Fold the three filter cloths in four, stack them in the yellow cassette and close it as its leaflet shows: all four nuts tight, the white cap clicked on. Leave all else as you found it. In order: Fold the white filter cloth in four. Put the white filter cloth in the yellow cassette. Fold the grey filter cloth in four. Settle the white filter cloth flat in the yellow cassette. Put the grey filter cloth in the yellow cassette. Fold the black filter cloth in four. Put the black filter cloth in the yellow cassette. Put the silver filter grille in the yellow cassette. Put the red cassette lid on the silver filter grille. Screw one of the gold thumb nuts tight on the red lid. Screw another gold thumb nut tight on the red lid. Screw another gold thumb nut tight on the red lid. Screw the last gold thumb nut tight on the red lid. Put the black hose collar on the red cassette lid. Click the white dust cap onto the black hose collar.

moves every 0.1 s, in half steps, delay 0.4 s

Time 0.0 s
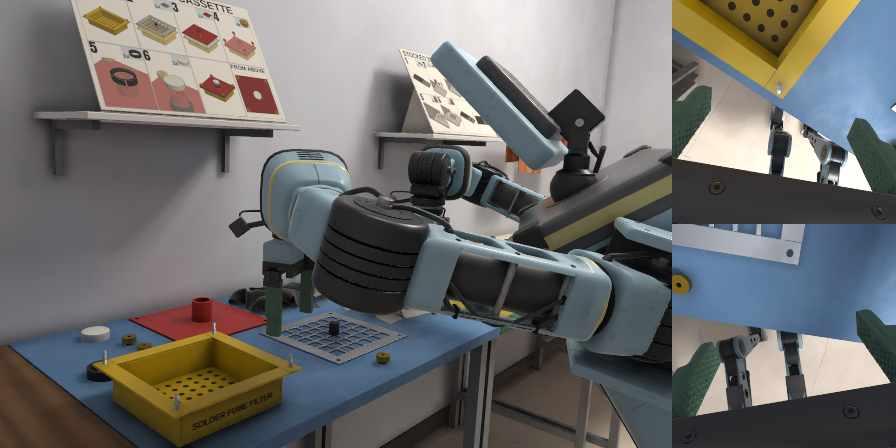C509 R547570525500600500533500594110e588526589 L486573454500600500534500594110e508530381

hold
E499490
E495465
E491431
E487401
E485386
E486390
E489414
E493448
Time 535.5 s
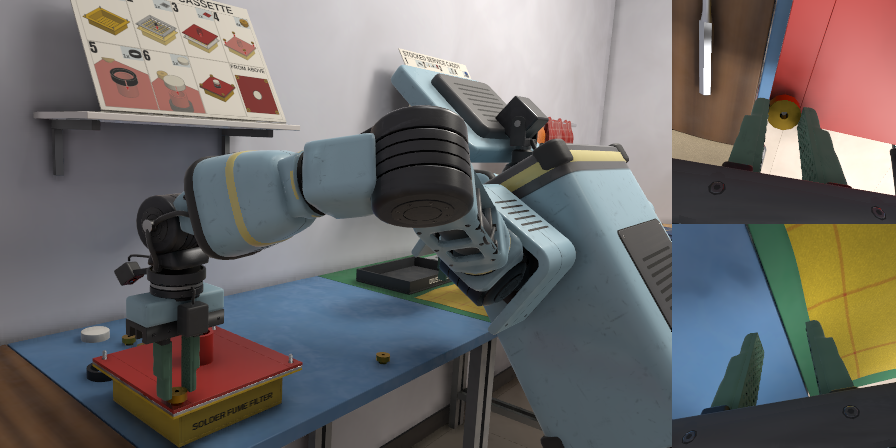C509 R573585587500600500573500568035e639537626 L452585416501600500576500565025e520511384

L500500500500580500500
L500500500500582500500
L500500500500580500500
L500500500499580499500
L500500500499582499500
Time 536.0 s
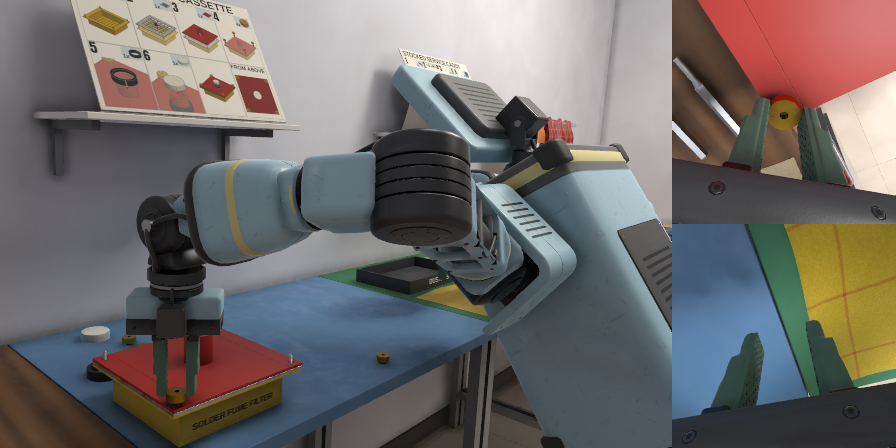C509 R573585587500600500573500568035e639537626 L452585416500600500600500495025e520515381

L500500500500580500500
L500500500500580500500
L500500500500580500500
L500500500500582500500
L501500501500582500500
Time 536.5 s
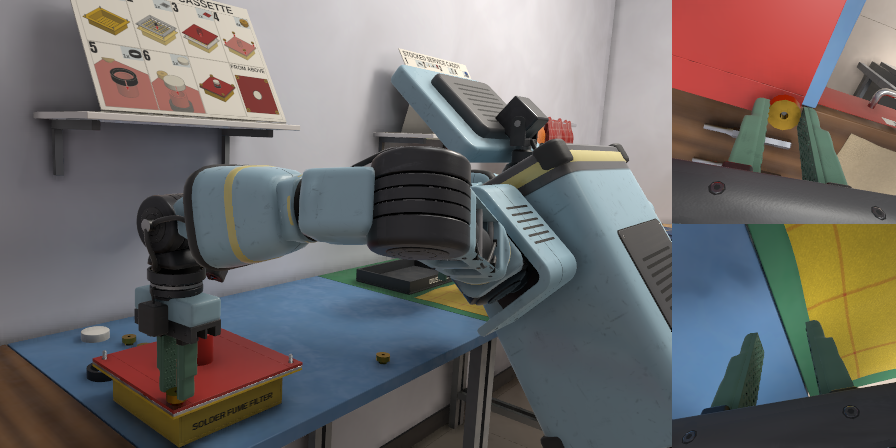C509 R573585587500600500573500568035e639537626 L452585416500600500570500428025e520519380

L501500501500566500500
L501500501500534500500
hold
hold
L500500500500500500514e500492503
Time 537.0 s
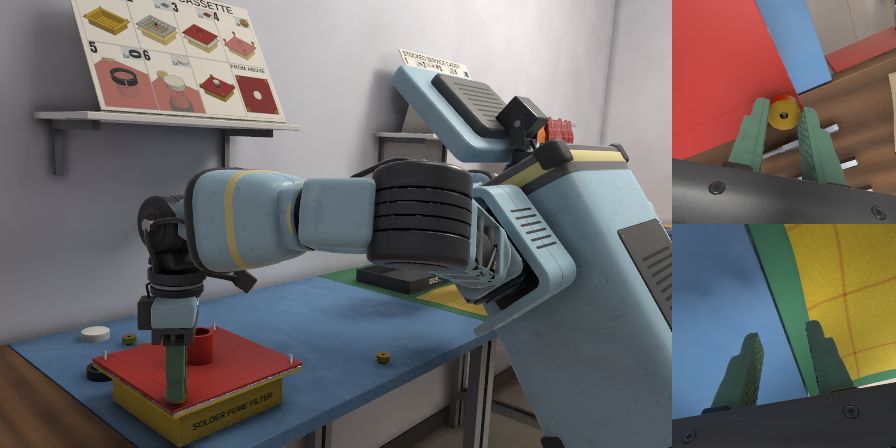C509 R573585587500600500573500568035e639537626 L452585416500600500504500400025e520521379

hold
hold
L500500500
hold
hold
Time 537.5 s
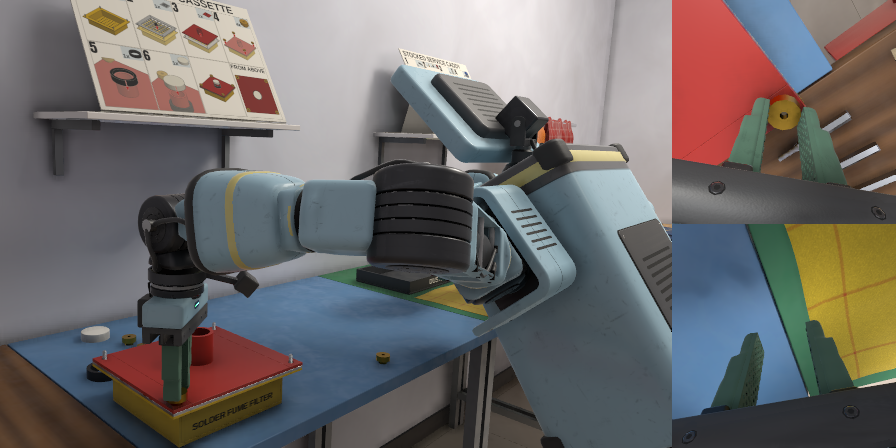C509 R573585587500600500573500568035e639537626 L452585416500600500495500400033e520520379

hold
L500502500
L500504500
L500506500500500500497
L500506500
L500506500
hold
L501504499
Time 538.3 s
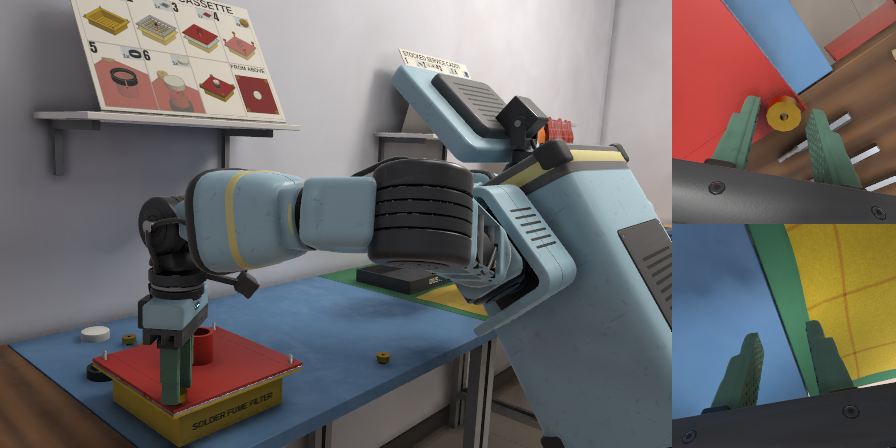C509 R573585587500600500573500568035e639537626 L452586416499600500495500400039e520520379

hold
L500500500
hold
hold
hold
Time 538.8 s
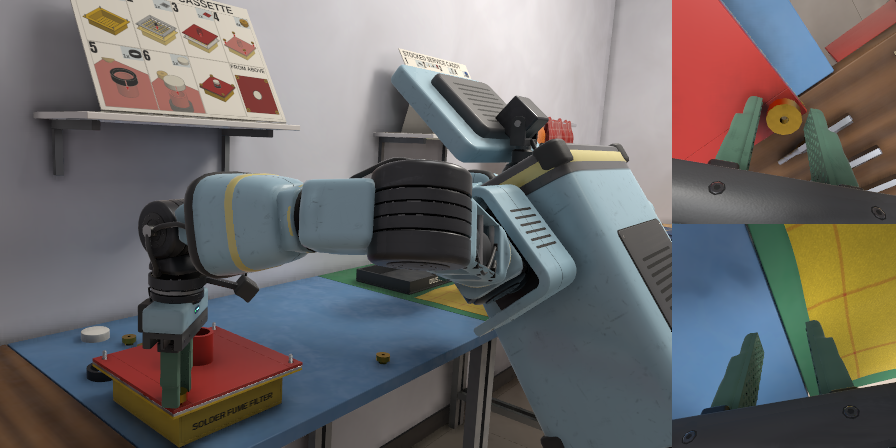C509 R573585587500600500573500568035e639537626 L452587416500600500495500400036e520520379

L500500500500500500496
hold
L500500500500500500496
L500500500500500500496
hold
L500500500500500500496
hold
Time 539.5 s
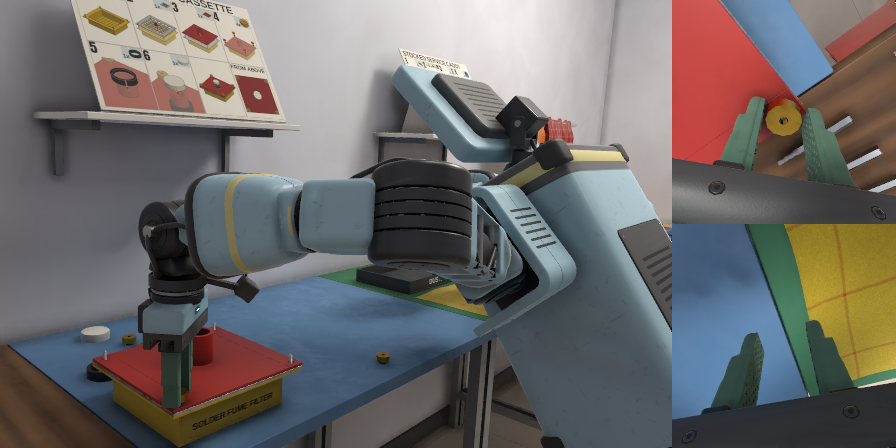C509 R573585587500600500573500568035e639537626 L452587416500600500495500400031e520520379

L500500500500500500496
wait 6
L500500500500500500514
hold
hold
hold
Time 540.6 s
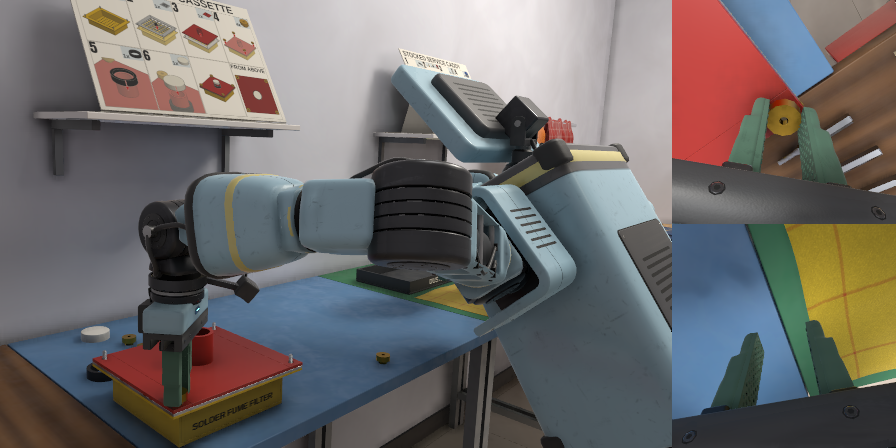C509 R573585587500600500573500568035e639537626 L452587416500600500495500400025e520520379

hold
L500500500500478500500
L500500500500438500500
L500500500501410501500
L500500500501400501500
L500498500500400500500
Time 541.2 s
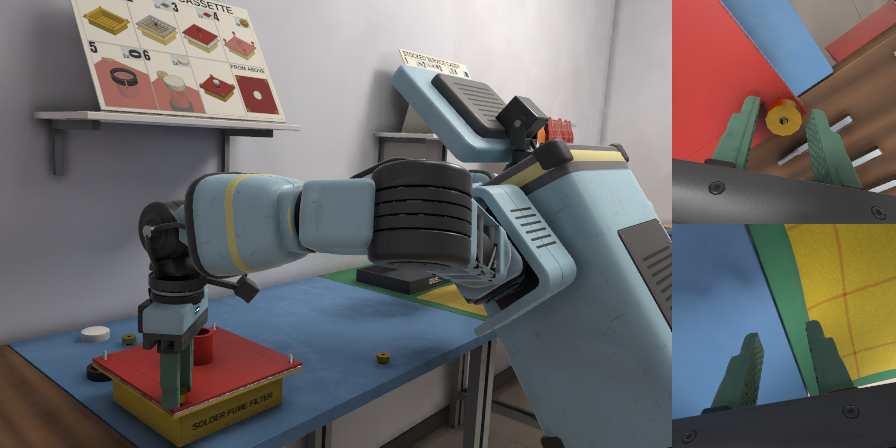C509 R573585587500600500573500568035e639537626 L452587416500600500501500400039e520520379

L499500501500400500500
L499500501501398501500
L500500500501398501500
L501498499501398501500
L500500500500400500500
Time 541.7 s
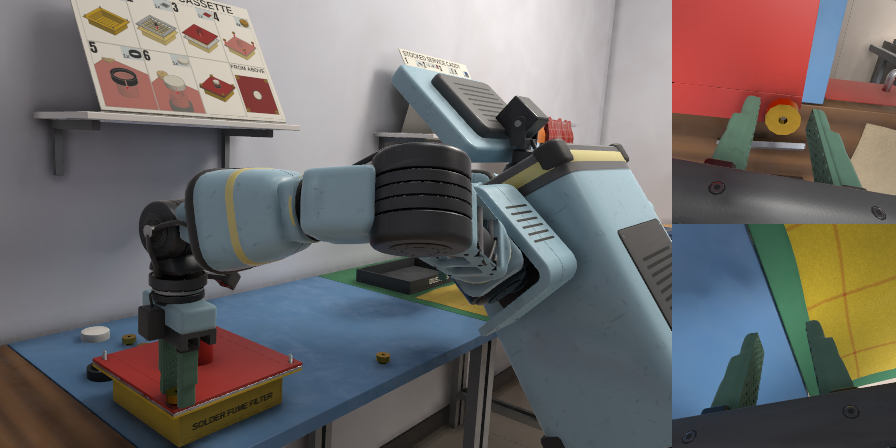C509 R573585587500600500573500568035e639537626 L452587416500600500578500438039e520516381

L500500500500400500500
L500500500501400501500
L500500500501400501500
L500500500503400500500
L500500500501398501500
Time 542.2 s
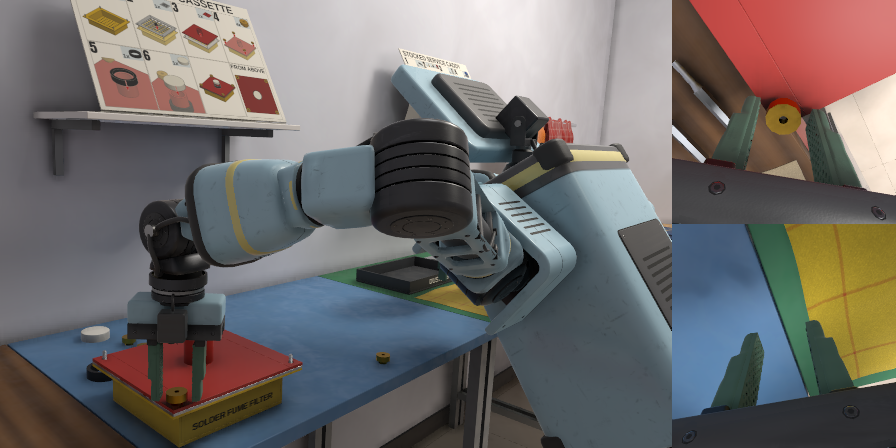C509 R573585587500600500573500568035e639537626 L452587416500600499596501527039e520511384

L500500500500398500500
L499500501500402500500
L499498501501430501500
L500500500501468501500
L501500499
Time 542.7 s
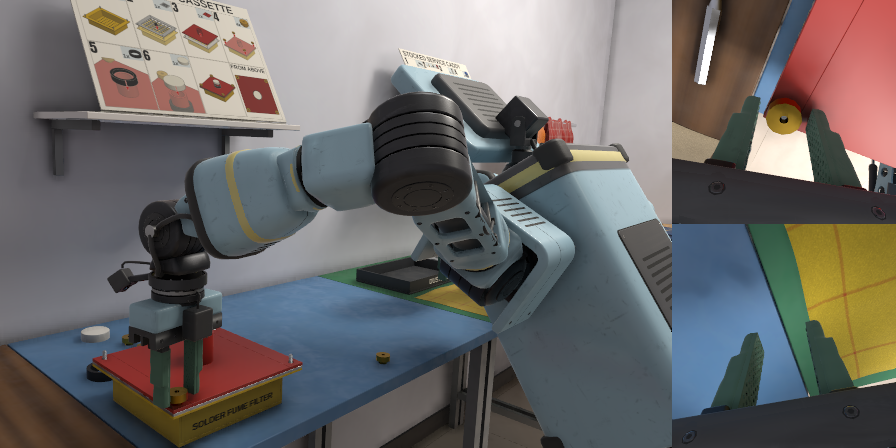C509 R573585587500600500573500568035e639537626 L452587416500600499536501593039e519505387

hold
hold
L500500500500502500496
hold
L500500500500500500496
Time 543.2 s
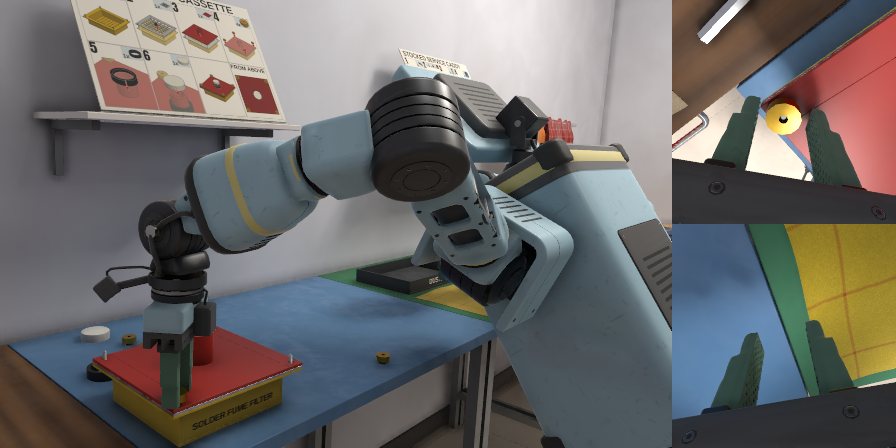C509 R573585587500600500573500568035e639537626 L452587416500600500504500600039e519502389

hold
L500500500500500500496
hold
L500500500500500500496
hold
L500500500500500500496
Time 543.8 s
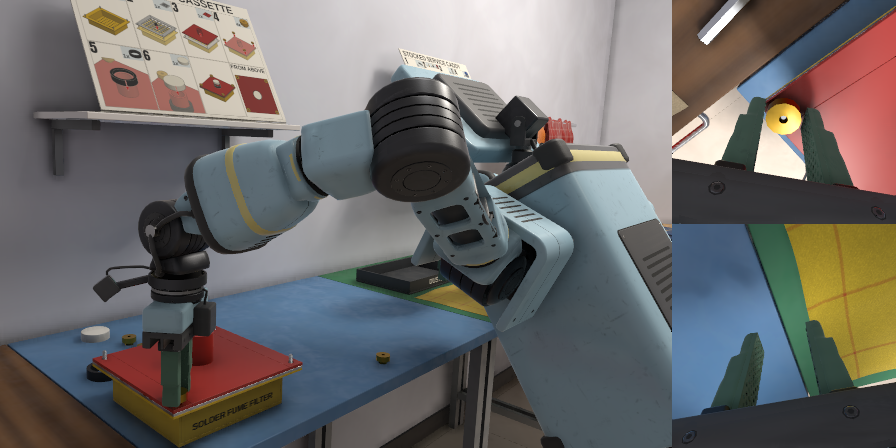C509 R573585587500600500573500568035e639537626 L452587416500600500505500600026e519503389

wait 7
L500500500500504500500
L500500500500516500500
L500500500500526500500
L500500500500532500500
L500500500499532499500
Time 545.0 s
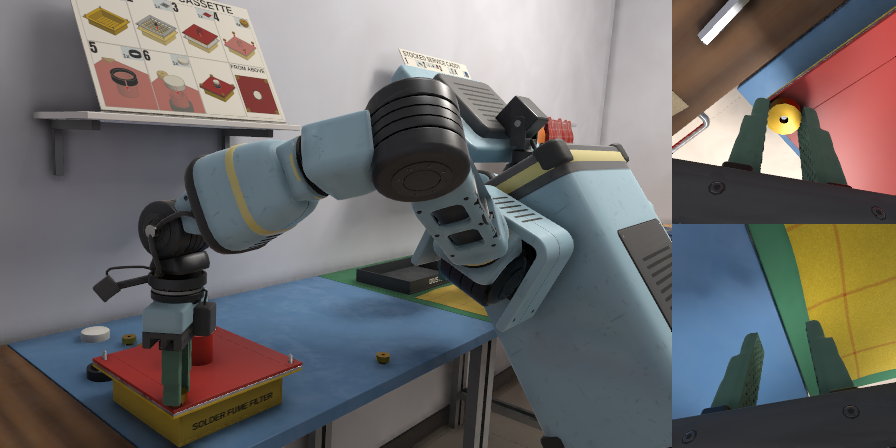C509 R573585587500600500573500568035e639537626 L452587416500600500505500600025e519503389

L500500500499532499500
L500500500500532500500
L500500500500532500500
L500500500500526500500
L500500500500518500500
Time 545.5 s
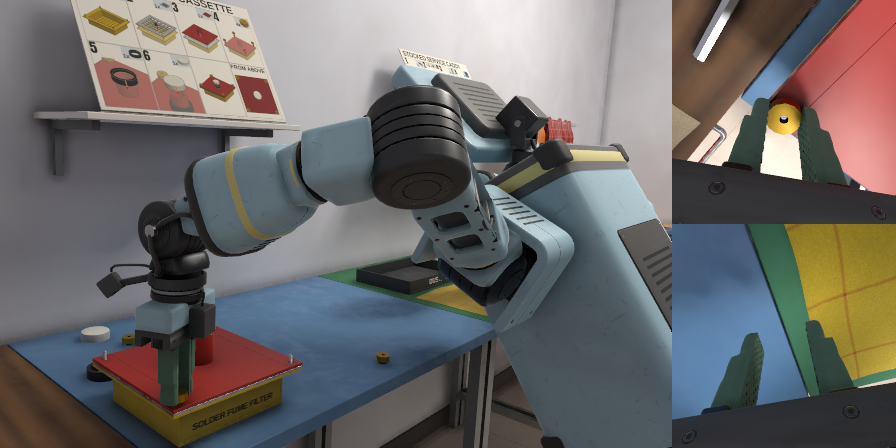C509 R573585587500600500573500568035e639537626 L452587416500600500531500595025e519505387

L500500500500514500500
L500500500500512500500
L500500500500514500500
L500500500500522500500
L500500500499530499506
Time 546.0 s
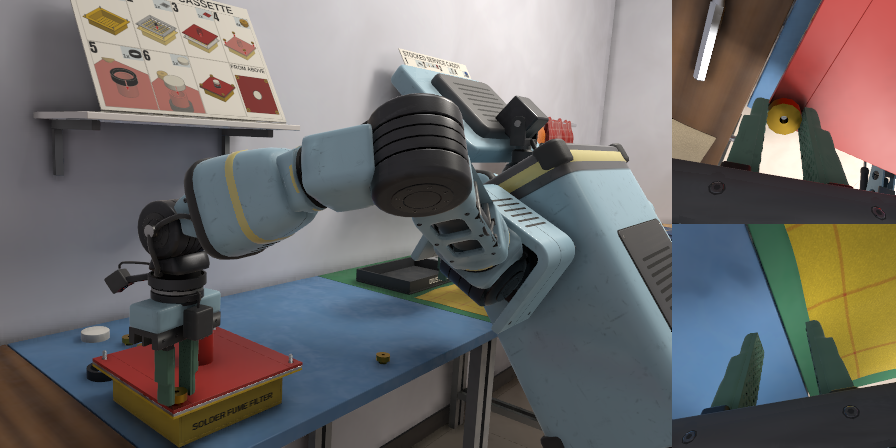C509 R573585587500600500573500568035e639537626 L452587416500600500550500587026e519507386

L500502500499532499500
L500502500500532500500
L500500500500532500500
L500500500500532500500
L500500500500532500500
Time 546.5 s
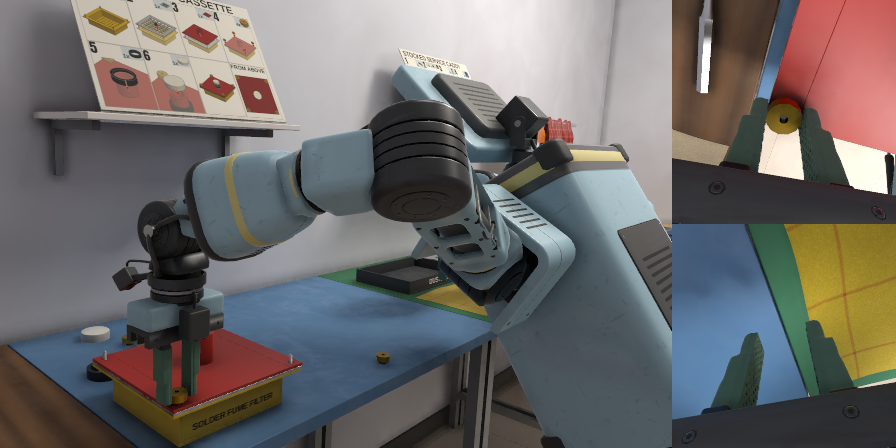C509 R573585587500600500573500568035e639537626 L452587416500600500566500575027e519508385

L500500500500532500500
L500500500500526500500
L499500501499514501500
L500500500499504501506
hold
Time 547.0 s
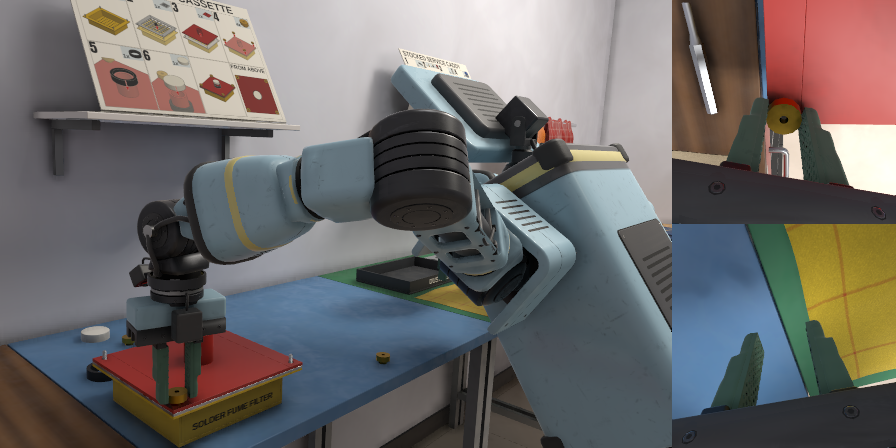C509 R573585587500600500573500568035e639537626 L452587416500600500586500552026e520510384

L500500500500500500506
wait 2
L500500500500508500500
L500500500500536500500
L500500500500564500500
L500502500499576499500
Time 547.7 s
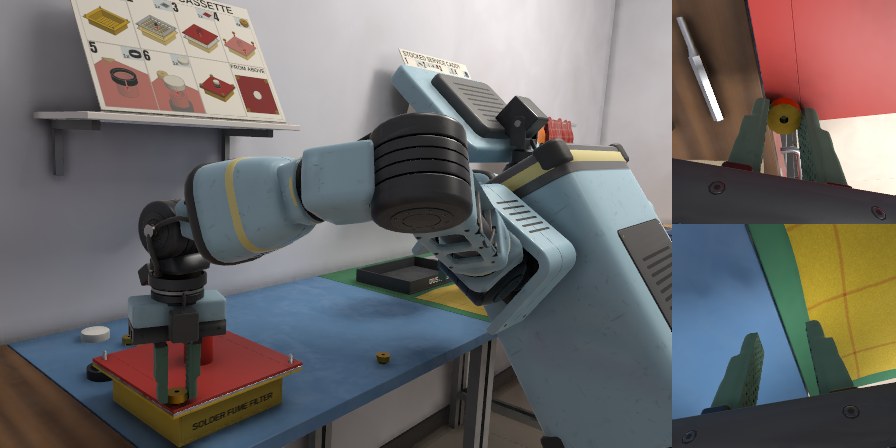C509 R573585587500600500573500568035e639537626 L452587416500600500589501546025e520511384

L500502500497576500506
L500502500499562501500
L500500500500542500500
L500500500500528500500
L501500501500524500506
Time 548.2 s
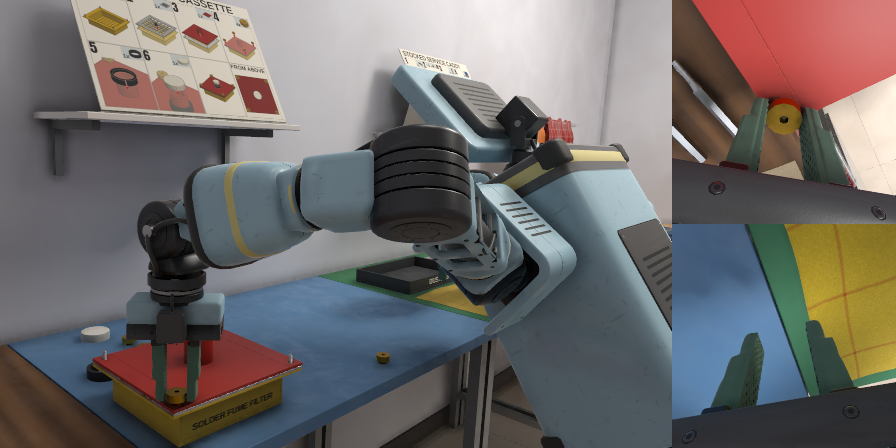C509 R573585587500600500573500568035e639537626 L452587416500600500600500496027e520514382

L500500500500530500500
L500500500500550500506
L499500499500568500500
L500500500500576500500
L501500501500576500506
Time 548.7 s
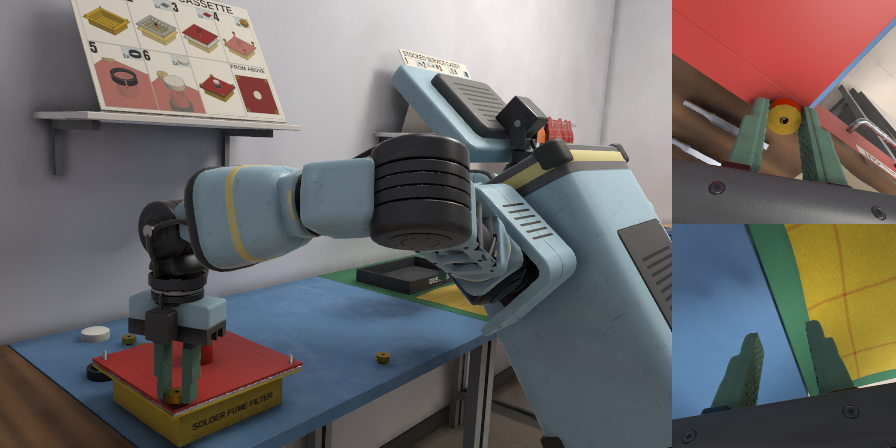C509 R573585587500600500573500568035e639537626 L452587416500600500593500464025e520516381

L501500501500562500500
L500500500500540500500
L499500499500528500506
L500500500500524500506
L500500500500530500506
